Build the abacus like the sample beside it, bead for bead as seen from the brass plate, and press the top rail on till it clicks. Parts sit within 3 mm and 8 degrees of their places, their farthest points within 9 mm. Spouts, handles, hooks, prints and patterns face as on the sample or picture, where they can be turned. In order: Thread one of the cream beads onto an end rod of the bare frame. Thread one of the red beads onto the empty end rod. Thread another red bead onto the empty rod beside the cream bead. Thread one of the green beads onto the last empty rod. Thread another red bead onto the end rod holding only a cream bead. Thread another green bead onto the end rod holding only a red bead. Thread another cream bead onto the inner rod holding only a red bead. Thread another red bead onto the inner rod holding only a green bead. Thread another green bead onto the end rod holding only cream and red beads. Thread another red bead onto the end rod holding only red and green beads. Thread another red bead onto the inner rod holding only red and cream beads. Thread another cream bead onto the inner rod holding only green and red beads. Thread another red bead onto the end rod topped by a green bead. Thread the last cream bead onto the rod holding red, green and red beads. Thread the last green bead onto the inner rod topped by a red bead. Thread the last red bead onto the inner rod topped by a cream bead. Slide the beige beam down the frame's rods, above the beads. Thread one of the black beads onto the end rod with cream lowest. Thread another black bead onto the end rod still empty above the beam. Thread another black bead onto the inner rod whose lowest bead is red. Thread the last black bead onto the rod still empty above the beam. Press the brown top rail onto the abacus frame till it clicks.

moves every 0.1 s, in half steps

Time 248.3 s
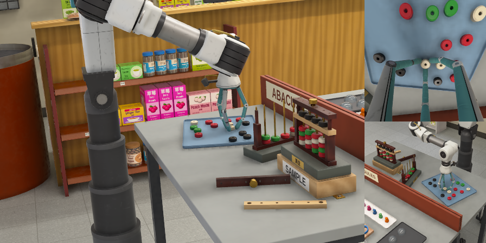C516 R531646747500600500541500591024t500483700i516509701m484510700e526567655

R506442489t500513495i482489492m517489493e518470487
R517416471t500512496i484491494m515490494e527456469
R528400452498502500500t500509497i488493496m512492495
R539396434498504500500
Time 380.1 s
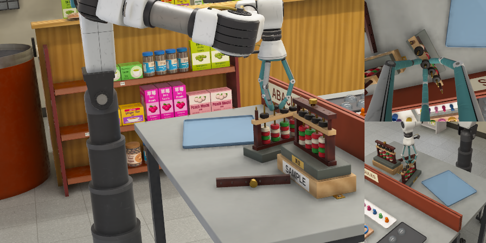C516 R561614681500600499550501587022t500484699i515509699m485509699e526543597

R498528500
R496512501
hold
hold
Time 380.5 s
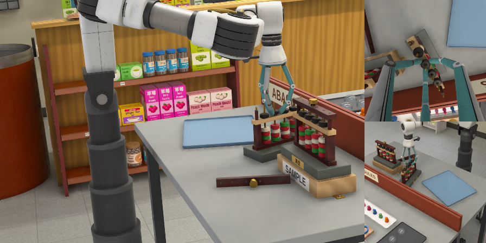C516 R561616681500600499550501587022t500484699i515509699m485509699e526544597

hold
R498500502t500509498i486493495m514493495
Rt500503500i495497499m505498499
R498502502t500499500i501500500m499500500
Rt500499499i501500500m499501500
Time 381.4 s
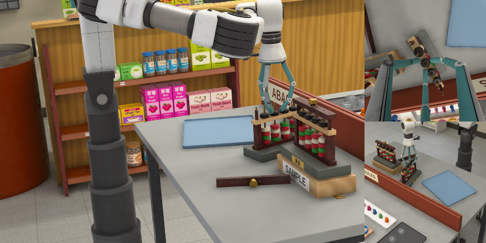C516 R561613681500600499550500587034t500478699i520513699m479512699e526544597

R492412489500502500500t500487500i511506500m490506500
R485416470500504500500t500491501m493504500
R471442436500512500500e470464434
R457470406500520500500
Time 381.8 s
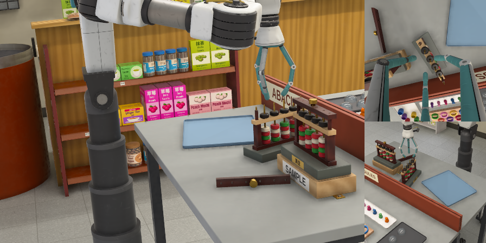C516 R558601675500600500553500585055t500466700i529518699m471517699e525538592

R448504385500528500500m499500500
R444528378500532500500
R445550380500536500500
R448564385500538502500
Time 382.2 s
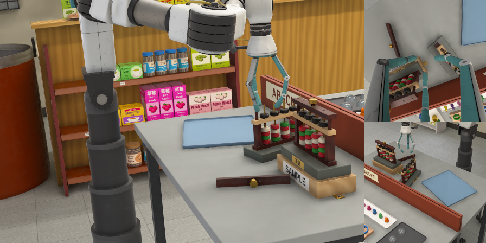C516 R549606654501600500568499573055t500466700i529518699m470517699e512536574

R451578393500538502500
R454586398500538500500
R457594404498536500500
R458598410498534500500
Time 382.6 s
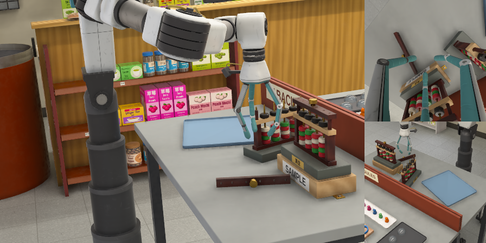C516 R542621637500600500582500557055t500466700i529518699m470517699e496537561

R464598419498530500500
R468592432500524500500
R477572451
R482552469500508498500
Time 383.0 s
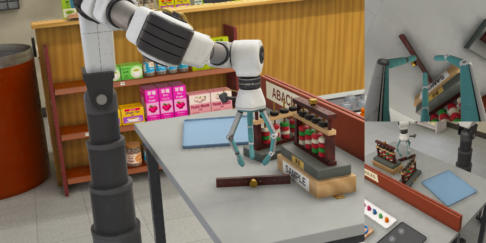C516 R537636626500600500589500545055t500466700i529518699m470517699e486537555

R491528485
hold
R496500501500500500500
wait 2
R498498502
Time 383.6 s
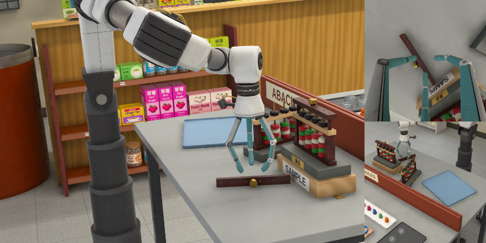C516 R536639625500600500590500545055t500466700i529518699m470517699e485537555

R498504502
R498512502
R498518502
R498518502
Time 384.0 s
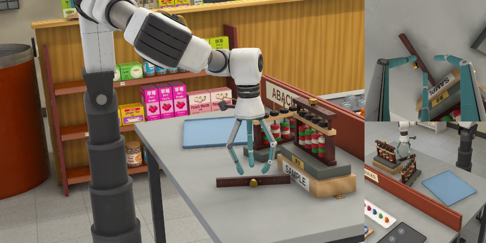C516 R536640625500600500589500545055t500466700i529518699m470517699e485538555

R499512504
R498506511
R499502516
R498502523
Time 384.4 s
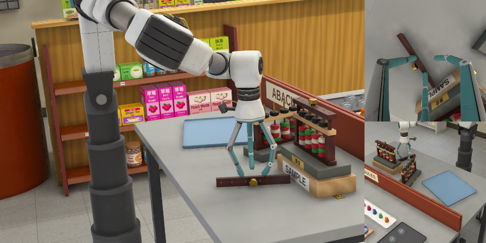C516 R536642625500600500589500545056t500466700i529518699m470517699e486539556

R498502525
R498504525e512506508
R499506520t500499500m500500501e512504508
R499504520e511500506
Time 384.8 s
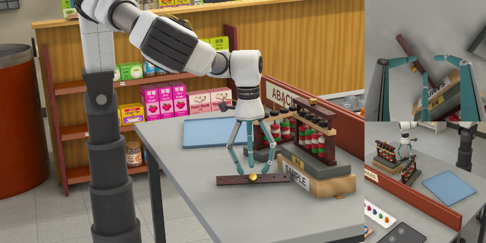C516 R537642629500600500589500545055t500467699i529518699m470517699e489541557

R499498518e507502505
R499486516
R496478503
R495472483
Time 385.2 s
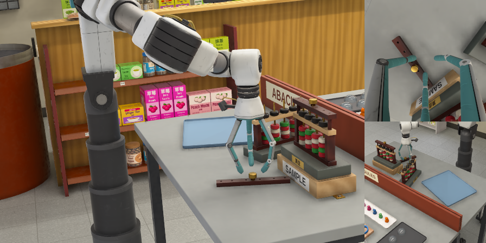C516 R537641632500600500589500545056t500465699i529518699m470517700e490541558

R496476462
R496488452
R495500458
R496502474
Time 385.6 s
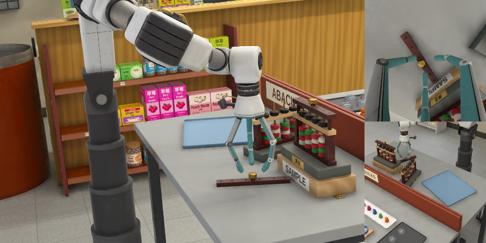C516 R536639625500600500589500545056t500465699i529518699m470517700e485537555

hold
R498498498
hold
hold
R498514498t500505500i496497500m506497499
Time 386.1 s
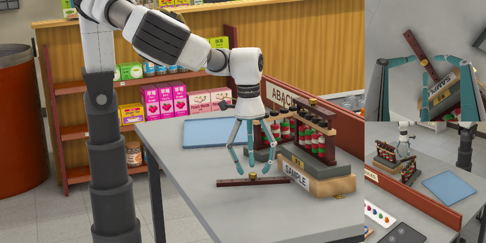C516 R536639623500600500589500545056t500465699i529518699m470517700e484536554

R497528496500498500500t500511500i491494500m511494499
R497528496t500512500i490494500m511494500
R498516498t500512500i490494500m510494500
Rt500511500i490494500m509495500
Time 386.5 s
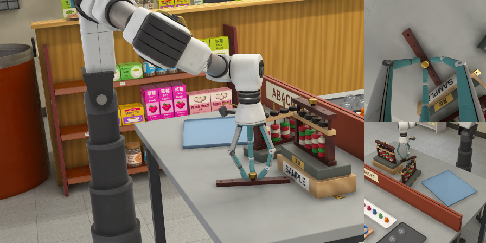C516 R536643622500600500589500545032t500478699i520512699m481511700e485538555

Rt500504499i494497498m506496498
Rt500501500i499500500m501499500
Rt500505499i495497499m505497499
Rt500512497i488493496m512493496
Rt500517494i480488492m520489492
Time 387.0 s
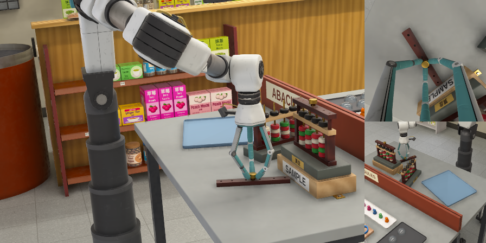C516 R536644622500600500589500545017t500486699i513508699m488508699e485538555

Ri480488491m520488491
R496492503
R493478505
R490458510
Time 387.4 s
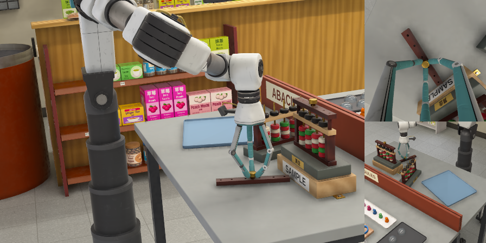C516 R536643622500600500589500545016t500486699i512508699m488508699e484537554

R480434524
R473416543
R474404563
R485400580
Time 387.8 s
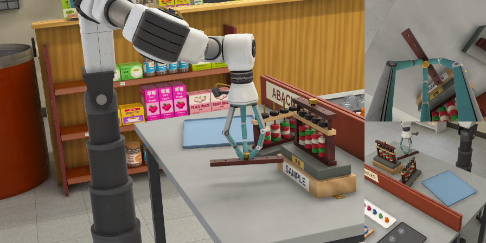C516 R533631628500600500589500545016t500486699i512508699m488508699e485535554

R508402592498492500500
R527408597500482500500e577504548
R547416595500470500500e587504560
R556426590500462500500
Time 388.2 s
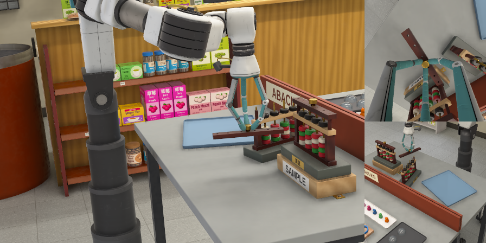C516 R536615643500600500585500552016t500486699i512508699m488508699e497536561

R561436585500456500500
R565444580500454500500
R567452582500452500500
R572456585500454500500
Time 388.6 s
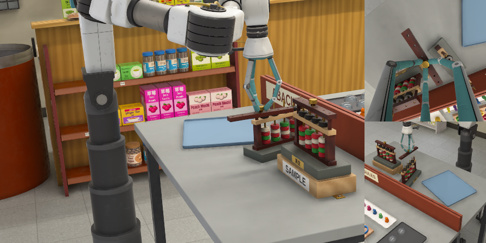C516 R549605658500600500566500575016t500486699i512508699m488508699e511537573

R573460595500458500500
R574466601500464498500i480487491m519487492
R562476603500476498500
R551484595e551496587
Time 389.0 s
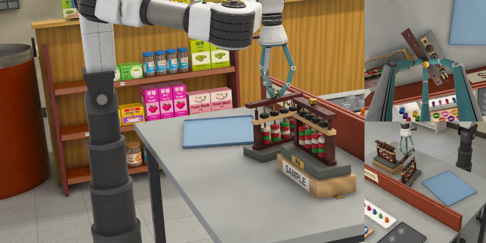C516 R562600675500600500550500586016t500486699i512508699m488508699e524537590

R531494576
R518496556
R505500532
hold
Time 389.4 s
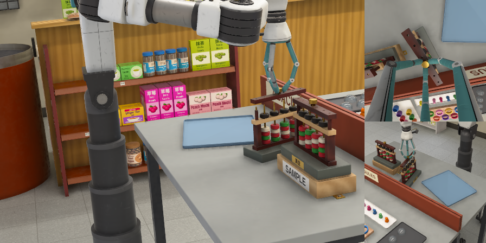C516 R565600684500600500550500587015t500486699i512508699m488508699e529537600

hold
hold
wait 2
R496504501500502500500
R496508501500504500500
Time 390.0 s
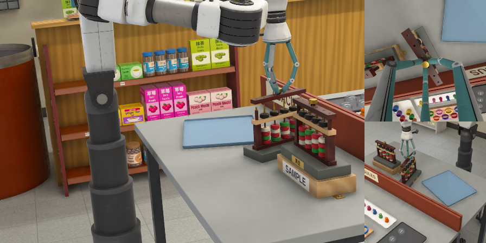C516 R565600684501600500550500587015t500486699i512508699m488507699e529537600

R496510501
R498508502
R498508502
R496510503
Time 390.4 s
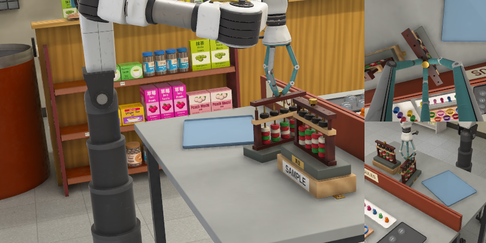C516 R565603684500600500551500586015t500486699i512508699m488507699e529538600

R496510501
R496512501
R498510500
hold
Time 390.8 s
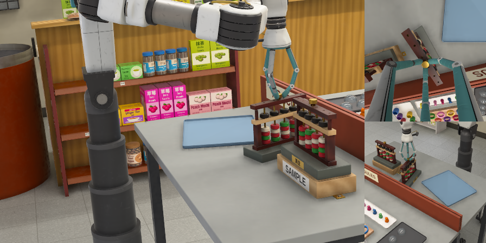C516 R565605683500600500551500586016t500486699i512508699m488508699e529539600

R496502503t500514495i480486491
hold
R496498503
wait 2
R496500501t500527489i466478481m533479482
R498502500t500541480i450469466m549470467
R498506500t500542479i449469465m550470466
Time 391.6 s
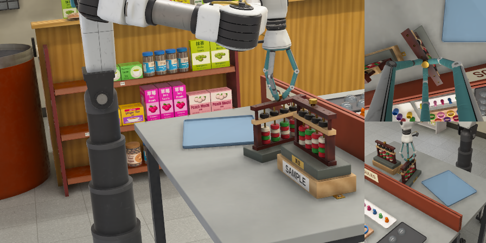C516 R565606684500600500551500586014t500487698i512507698m489507699e528540600

R498508502i449469464m550469465
R498510502t500542478i449468463m551469464
R498512502t500543478i447467462m552468463
R498516502t500545476i446466460m554467461
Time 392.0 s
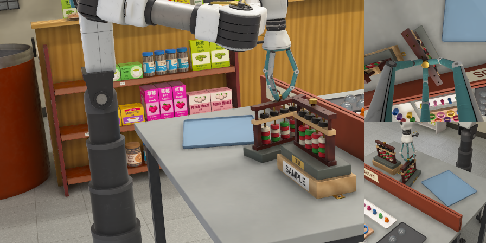C516 R565606684501600500551500586014t500487698i511507698m489507698e528540600

R496516503i445466459m554466460
R496518503
hold
Rt500547475i445468461m555468460
hold
R496516501
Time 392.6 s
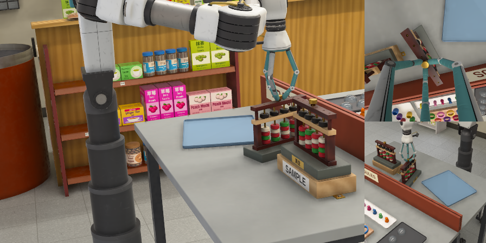C516 R565606684501600500551499586014t500487697i511507697m489507698e528540600

hold
R496514501
R496506501
R496498501
R496494501
R496490501
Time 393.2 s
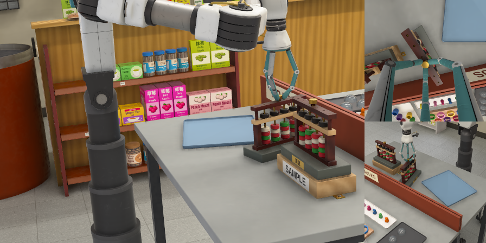C516 R565606684501600500551500586014t500487697i511507698m489507698e528540600

hold
hold
Rt500544477i447468463m553468462
R496494503t500522491i472483486m528483486
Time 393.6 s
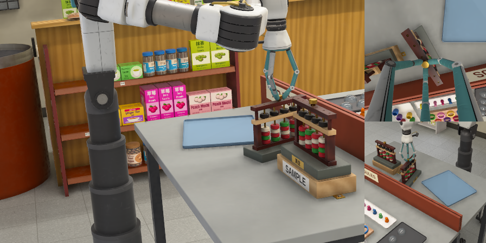C516 R565606684500600500551500586014t500487697i511507698m489507698e528540600

R496496503t500499500i500500501m500500501
R496498503i501500500m499500500
Rt500499500i501501500m499501500
Rt500499500i501501499m499501499
R498498500t500498499i502501499m499501499
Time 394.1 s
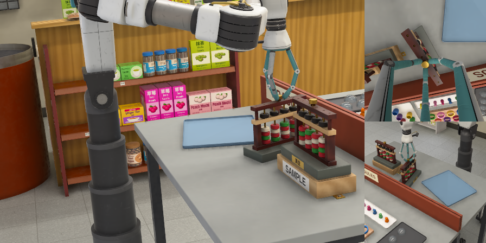C516 R565606684501600500551500586020t500484698i514509698m486509699e528540600

R498490500t500489501i509505500m490505500
R498480500t500483502i514507501m486508501
R498456502t500480502i517509501m483509501
R496432503t500481501i516509501m484509501
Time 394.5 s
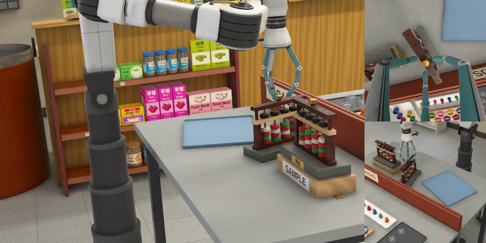C516 R565603683500600500551500586053t500466699i528516699m472517699e529539600

R496406503t500482500i516509500m484509500
R496390503t500489500i511506500m489506500e511446502
R496392503e511434502
R496400503e508424499
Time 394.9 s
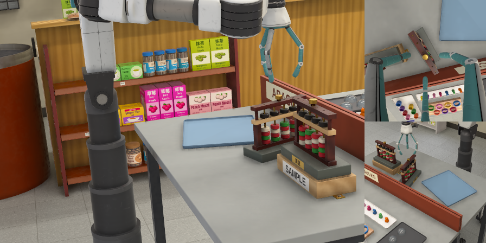C516 R565587684501600500551500586088t500449699i543525699m457525700e530531600

R496424503e503438495
R498446500e502456498
hold
R498486500
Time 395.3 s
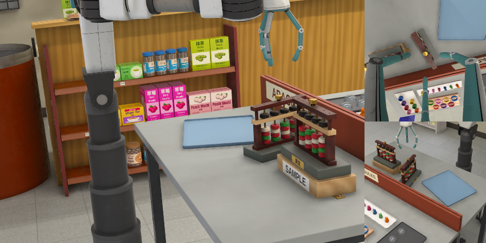C516 R565577684501600500551500586089t500449699i544525699m456525700e531522600

hold
hold
hold
hold
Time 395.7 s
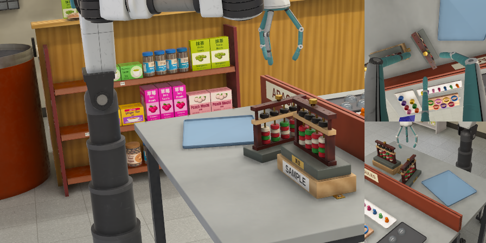C516 R565576683500600500551500586089t500449699i544525699m456525700e531522600

hold
hold
hold
hold
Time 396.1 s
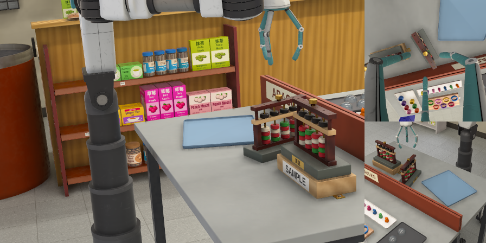C516 R565576684500600500551500586089t500449699i544525699m456525700e531522600

hold
hold
hold
hold
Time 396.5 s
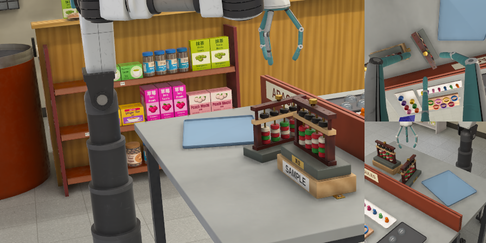C516 R565576684500600500551500586089t500449699i544525699m456525700e531522600

done
